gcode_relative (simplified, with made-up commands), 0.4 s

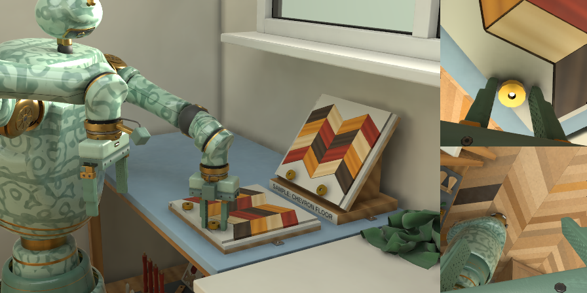R 417 -382 215, 0 0 -100, 0 -100 0, 110. L 527 -67 41, 0 0 -100, 100 -3 0, 38. Base. Camera 925 -1315 628, -28 92 -29, 96 29 0

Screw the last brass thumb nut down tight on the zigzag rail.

T2 G91 G1 X-0.2 Y0.1 Z0.2 A0.1 B-0.2 C48.0 S38.2
